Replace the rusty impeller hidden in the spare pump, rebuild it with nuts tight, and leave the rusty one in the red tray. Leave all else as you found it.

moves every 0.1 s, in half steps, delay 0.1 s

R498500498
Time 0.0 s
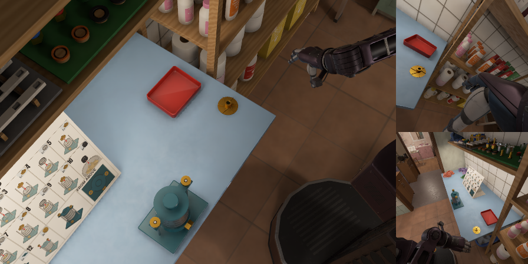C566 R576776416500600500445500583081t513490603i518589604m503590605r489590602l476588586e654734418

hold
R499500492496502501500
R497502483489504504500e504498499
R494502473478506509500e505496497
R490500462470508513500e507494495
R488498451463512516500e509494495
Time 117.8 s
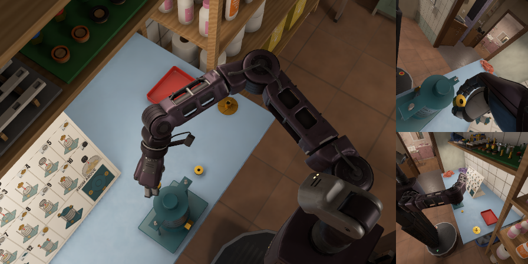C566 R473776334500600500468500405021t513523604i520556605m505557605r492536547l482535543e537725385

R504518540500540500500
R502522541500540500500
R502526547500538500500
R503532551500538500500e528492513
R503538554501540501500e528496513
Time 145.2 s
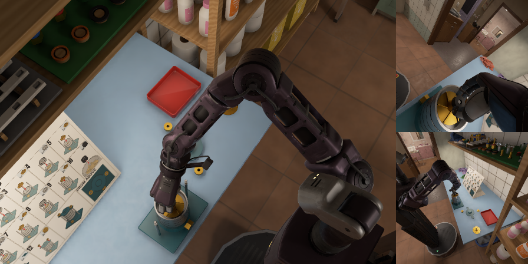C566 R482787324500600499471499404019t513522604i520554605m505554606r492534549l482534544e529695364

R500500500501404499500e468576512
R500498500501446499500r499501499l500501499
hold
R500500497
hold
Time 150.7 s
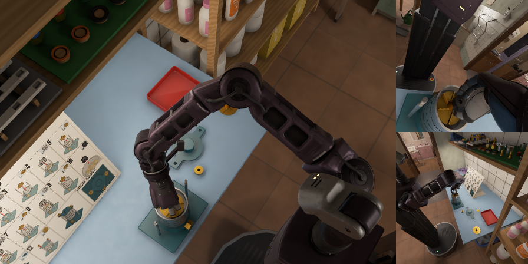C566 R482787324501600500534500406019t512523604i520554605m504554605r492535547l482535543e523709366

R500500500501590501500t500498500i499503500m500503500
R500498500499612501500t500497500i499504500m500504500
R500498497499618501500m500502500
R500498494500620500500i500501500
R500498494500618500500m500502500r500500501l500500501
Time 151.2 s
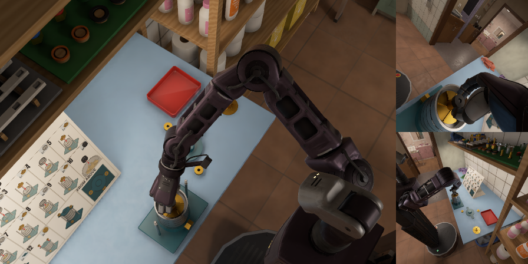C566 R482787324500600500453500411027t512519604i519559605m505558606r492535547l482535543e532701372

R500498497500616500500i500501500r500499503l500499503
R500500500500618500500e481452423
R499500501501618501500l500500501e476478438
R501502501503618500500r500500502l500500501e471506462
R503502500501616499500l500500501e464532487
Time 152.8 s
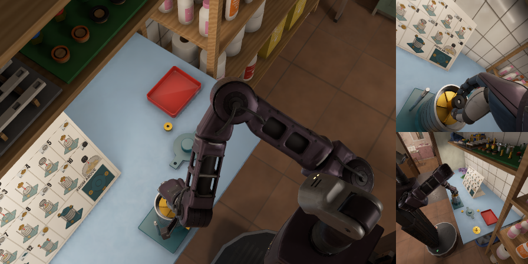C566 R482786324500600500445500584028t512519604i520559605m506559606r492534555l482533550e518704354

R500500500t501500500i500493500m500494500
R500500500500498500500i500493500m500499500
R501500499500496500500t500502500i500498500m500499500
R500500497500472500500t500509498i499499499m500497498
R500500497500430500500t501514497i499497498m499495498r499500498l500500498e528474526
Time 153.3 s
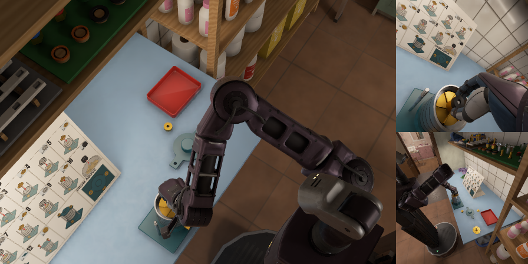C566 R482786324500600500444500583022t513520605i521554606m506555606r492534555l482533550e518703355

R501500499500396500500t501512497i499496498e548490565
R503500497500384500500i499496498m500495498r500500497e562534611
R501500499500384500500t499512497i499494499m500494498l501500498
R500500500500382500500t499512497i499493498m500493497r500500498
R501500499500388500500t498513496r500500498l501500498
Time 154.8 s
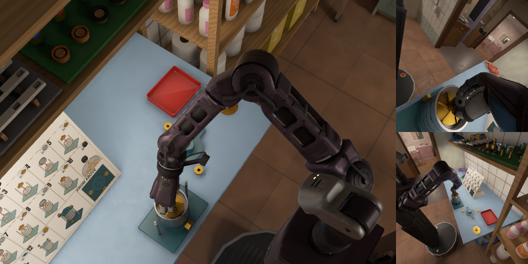C566 R482786324500600499482499402019t512522604i520554605m505554605r492535548l482534543e528697364

R497500500500426500500
Re489528502
R500498497501494501500m501492497r500501499
hold
hold
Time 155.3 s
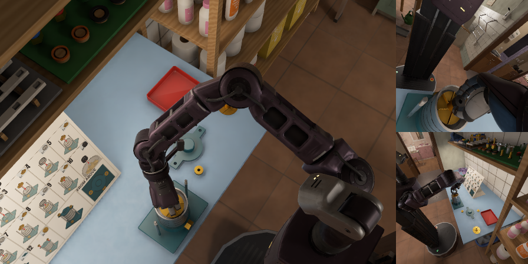C566 R482786324500600500535500406019t512523604i520554605m505555605r491536547l482535543e523709367

R499500499500504500500t500507498i499496499m500495498
R499500499500512500500t500501500i500499500m499500500e509508516
R499500499500550500500t500498500i500502500m499502500e531502537
R499500499500590500500t500496500i500504500m499504500
R500498497500612500500i500504500
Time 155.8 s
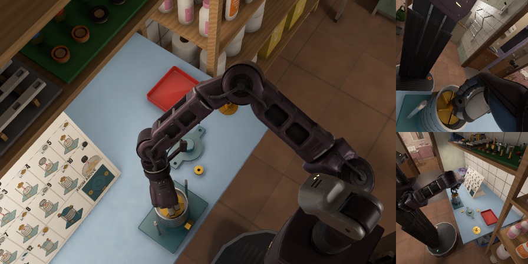C566 R482786324500600500521500402021t512522604i520556605m505556606r491536547l482535543e525709370

R502498496500616500500
R500498494499616501500i500501500m500502500r500499501l500500501
R500498494500616500500r500498503l501498502
R500498497500618500500m501501500r500498505l500498505
R499498499501618501500t501499500i500501500l500499503e479446414
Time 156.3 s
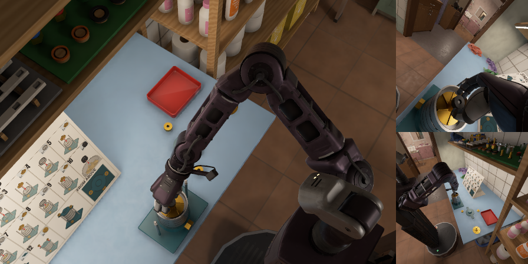C566 R482786324501600499429500430028t512519604i520559605m505560606r492535548l482534544e533693366

R500500500501616501500l500500502e475474434
R501502501503616500500r500500502l500500501e471504459
R501502501501616499500l501499502e466530483
R501502499501616499500r500500502e457556501
R502502496501616499500r500500502e448580511
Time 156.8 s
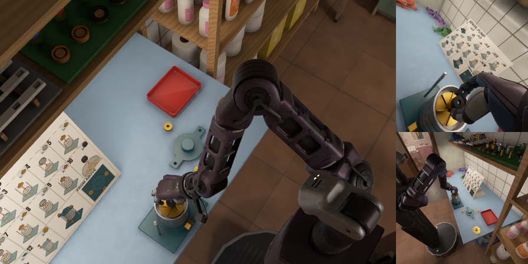C566 R482786324499600499403499526030t513518604i520560605m506561606r492534553l482533548e527689353

R503502494500608497500l500500501e450588510
R503502494500572497500
Rr500500501e486528499
hold
R500500497500500500500
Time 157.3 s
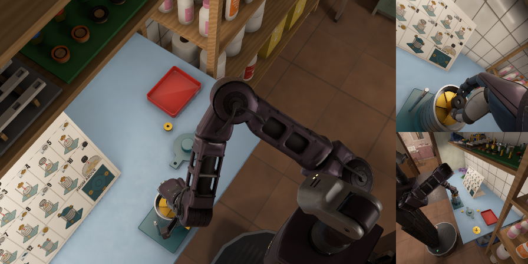C566 R482786324500600500445500584030t513518604i520560605m506561606r492534555l482532549e518703354

hold
Rt500504500i500495500m500494500
hold
Rt500504500i500495500m500494500
R500500497500498500500t500501500i500495500m500494500
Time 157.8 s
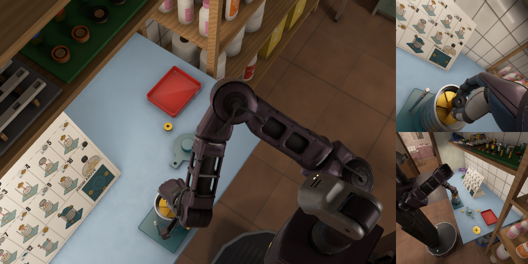C566 R482786324500600500446500584024t513520604i520557605m506556606r492534555l482532550e518704354

Rt500499500i500495500m500499499
R501500499500496500500t500501500i499499500m500498499
R500498497500472500500t500507499i499498499m500496498r500500499l500501500e511488512
R500498497500430500500t501513497i499496498m499493498r500500497l501501498e530470527
R501500499500396500500t501515496i499493498m499493497e547490568
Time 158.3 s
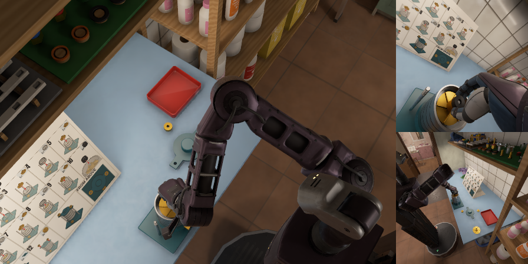C566 R482786324500600500439500579022t513520605i520555606m506555606r492534555l482532550e518703355

R503500497499384499500i499494498e562536611
R501500499499382499500i499493498m500492497r500500498l500500498
R501500501499384501500t500513497r500500498
R501498499500388503500t499513497r500500498l500500498
R503500497500396500500e525450491
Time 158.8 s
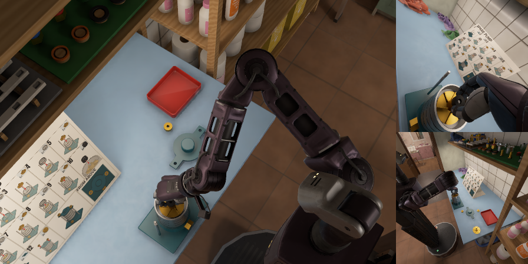C566 R482786324501600500400501494019t515522604i520554605m505553605r492534552l482533546e533706375

R500500497499406499500t497512496r500500498l500501498
R497498497499422501500e474420411
R496496498497436503500e475458436
R500498500500442500500t499514496i499495498m500494498r500501498l500501499e483492472
R501500501501438499500e485512492
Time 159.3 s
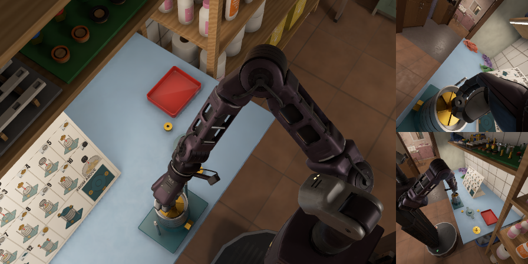C566 R482786323499600499434499425019t513521604i520553605m505553605r492534549l482534544e532691364

R500498500501420499500e478532506
R500498497501398499500e472554517
R500498497500388500500e465576521
R499498499500392500500t498513497i499494499r500501499l500500499e464582514
R499498501501430499500e476558506
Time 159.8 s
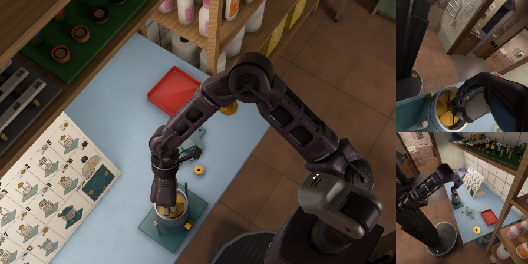C566 R482786324500600499505499400019t513522604i520554605m505554606r492535548l482535543e526701366

hold
R500500497
R500500497499500501500i499492498m500491497r499501500
hold
hold
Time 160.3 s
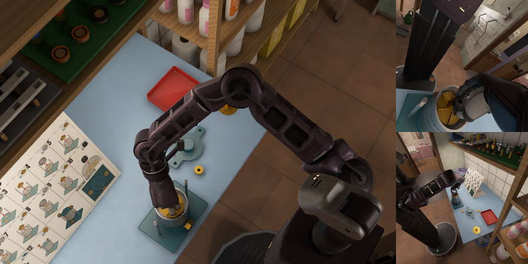C566 R482786324500600500535500406019t512523604i520554606m505555606r492536547l482535543e523709367

R499500499500502500500t499506498i499496499m500496498
R499500499501512501500t500501500i500501500m500501500r501499500e506506513
R499500499503550500500t500498500i500503500m500502500e529500536
R499500499500590500500t500496500i500504500m500504500
R499498499499610501500t500495500i499504500m500504500
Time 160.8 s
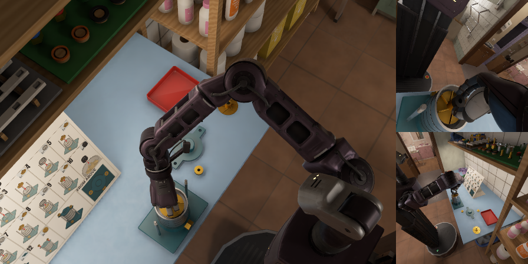C566 R482786324500600501512501401023t512521604i521557606m505557606r492535547l482535542e526709370

R500498497500616500500t500498500
R500498494500616500500
R502498493500616500500i500501500m500502500r499500503l501499502
R500498497500618500500m500501499r500499503l501498505
R500498500501618501500m500500499r500499506l500499503e482448417
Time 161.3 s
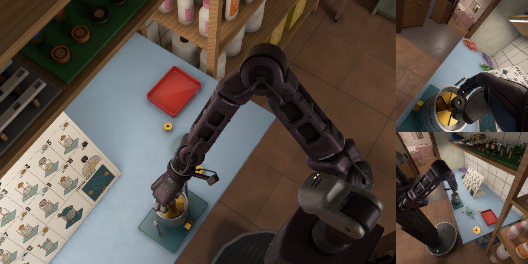C566 R482786324501600499422500438030t512518604i520560606m505561606r492535548l482534544e533693366

R500500500501616501500r500499504l500499502e477476435
R501502501503616500500r500500504l500500501e471502459
R500502500501616499500e464530484
R501502499501616499500l500500501e456556502
R502502496500616497500l500500501e450578510
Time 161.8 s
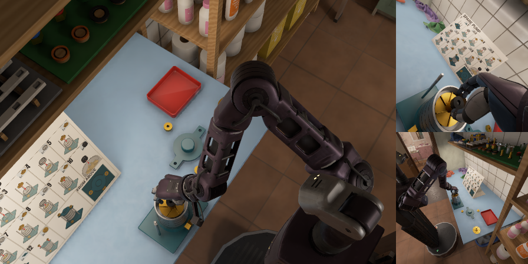C566 R481786324499600499407499536030t512518604i520560606m505561605r492534554l482533547e527689353

R503502494500610497500t501501500l500500501e450588510
R503502494500572497500l500500501
Rl500500501e486528499
Rl500500501
R501500499500500500500l500500501
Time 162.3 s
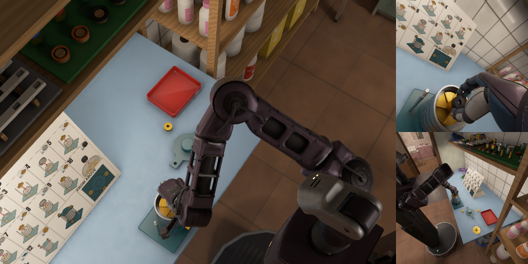C566 R482786324500600500445500584030t513518604i520560606m505561605r492534555l482533548e518703354

Rr500500501
R500500497t500505500i500493500m500495500l501500501
hold
Rt500505500i500493499m500495500
Rt500499500i500493499m500495500
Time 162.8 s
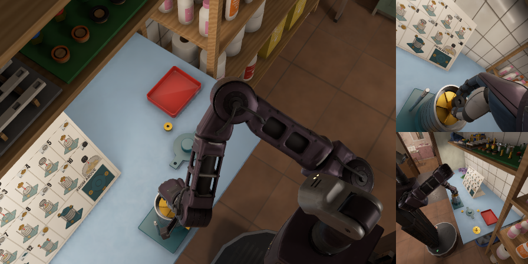C566 R482786324500600500445500584022t513521605i520555606m505556605r492534555l482533550e518704355

R500500500500498500500i500498500m500495500
R500500497500496500500t500504499i499498499m500499499
R500500497500472500500t501512498i499496499m500499499r500500499l500500499e511490509
R500500497500434500500t501513497i499495498m500498498r500500497l500500498e527472521
R501498499500404500500
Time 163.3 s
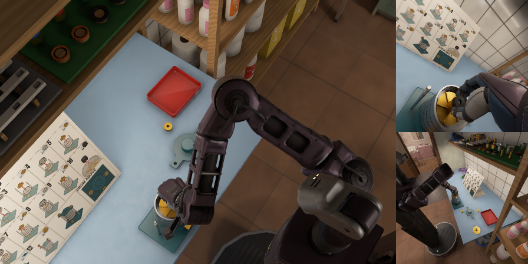C566 R482786324500600500434500575020t513521605i520553606m505555605r492534555l482533549e519703355

R501498499500392500500t501512497i499494498m500496498l500500498e554528599
R500500500500390500500t501513497i499493498m500495498r500500498l500500498e563552615
R501500501499392501500i499492498m500494498r500500498
R501500499500392500500t500514496r499500498l501500498
R500500497500390500500t499513496r499500498e533454500
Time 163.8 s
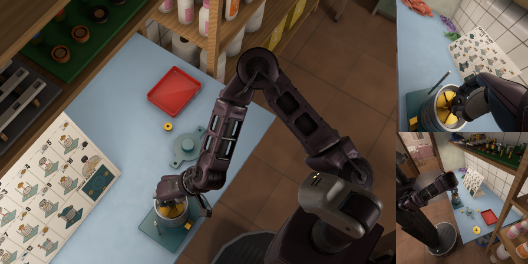C566 R482786324501600500400501491019t514523604i521554606m505555605r492534551l482533546e532706375

R500500497499404501500i498491497r500500498l500501498
R499498499499434501500
R497498500500454500500r500501498
R497498500500462500500e479462444
R499498499500462500500l500501499e485486471
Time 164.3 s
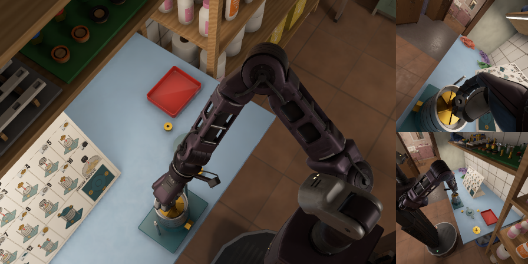C566 R482786324500600500427500432019t513523604i520554605m505554605r492535549l482534544e534693367

R500498500499460499500e488502489
R499498499500438500500i499493498r500501499e483514496
R499498499500410500500e477536507
R500498497501394499500e472558517
R499498499501396499500e472572523
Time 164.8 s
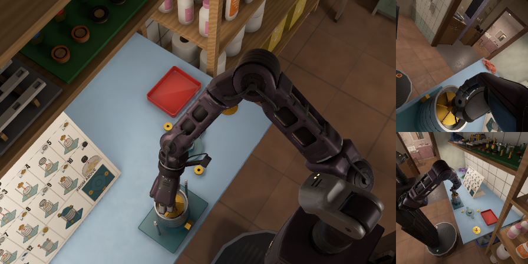C566 R482786324500600499477499403019t513522604i521553605m505554605r492536547l482535543e529694364

R499494501500432500500e482554519
R500492500501470501500
R500492497e503504506
Ri498491497
R499492499
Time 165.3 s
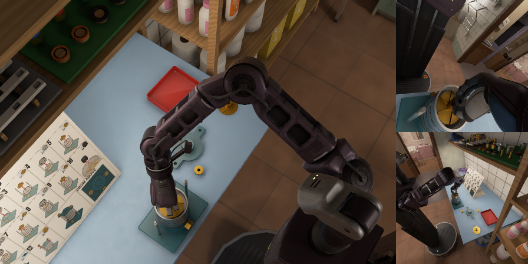C566 R482786324500600500517500401019t513523604i521555606m505555605r492536547l482535543e525705367

hold
hold
R500498497500504500500t500506499i499495499m500496499
R500502497500512500500t500501500i500499500m500499500e506508513
R500502497500548500500t500498500i500502500m500502500e529506536
R500500497500584500500t500496500i500504500m500504500e543488539
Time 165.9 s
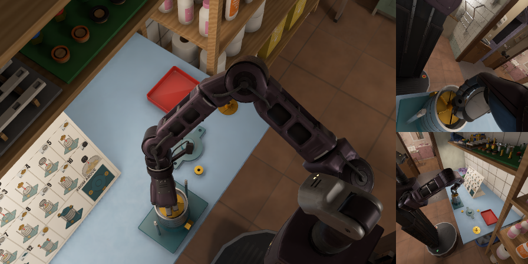C566 R482786324500600501510501401021t513522604i521555606m505556606r492536547l482535543e526705368

R500498497499604501500i500504500m500505500
R500498494499608501500m500503500
R502498493500610500500i500503500r500500501l500500501
R500498494500608500500i499502500r500497503l501498503
R499498499501608501500r500498505l500498504
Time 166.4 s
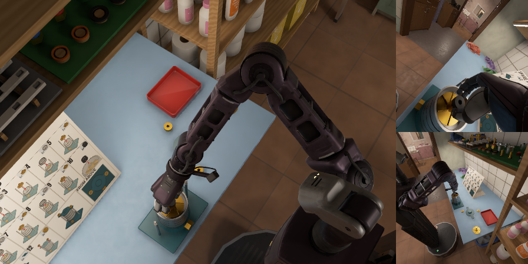C566 R482786323501600499427500432029t513519604i521560606m505560606r492536548l482535544e533694368

R499500501501608501500i499500500r500500504l500499502e479462422
R499500501501608501500r500500503l500500501e477490448
R500502500501608499500l500500501e473514476
R501502499501610499500r500500502e465538494
R500502497501610499500r500500502l500500501e456562510
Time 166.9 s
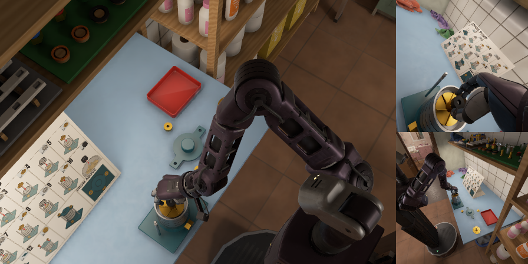C566 R482786324499600499402499522029t512519604i520561606m505560606r492534553l482533547e528687352

R499502496501608499500l500500501e451580517
R502502496500602497500l500500501e453586510
R502502496499564499500l501500502
R500500494500526500500
hold
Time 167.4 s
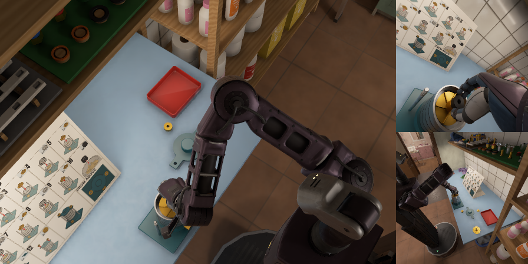C566 R482786324500600500445500583030t512519604i520561606m505560606r492534555l482533549e518703355

hold
hold
Rt500505500i500493500m500494500
hold
Ri500492499
Rt500499500i500492499m500494499
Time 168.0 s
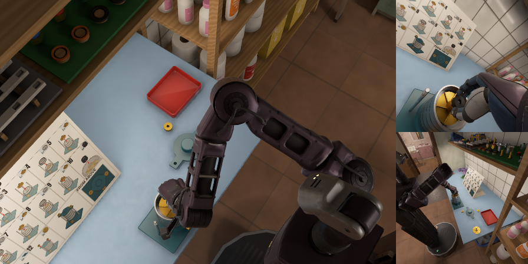C566 R482786324500600500445500584023t513521605i520556606m505556606r492534555l483533550e518703354

R501500499500496500500t500503499i500496499m500498499
R501500499500488500500t501509497i499495498m500496498r500500499l500500499e504506513
R502500496500452500500t501515496i499494498m500495498r500500497l500500498e519482518
R500500497500416500500i499493498e536470534
R503500497499394499500l500500498e551502578
